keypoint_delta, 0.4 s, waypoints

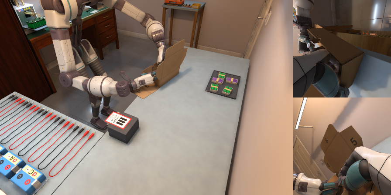R 51 666 1018, 54 12 83, 81 -34 -48, 0, tips 22 53 151, 27 66 155, 7 61 152. L 182 696 1131, 79 52 -32, 57 -42 71, 41, tips 21 -27 154, 30 -93 154, 6 -85 155. Base. Camera 1582, -1 66 75, 100 1 0

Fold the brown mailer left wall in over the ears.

R501501500500500500500500500t502518492i502482492m500499500 L503502502497503493501499501t500501499i500499500m500509499 B500500500
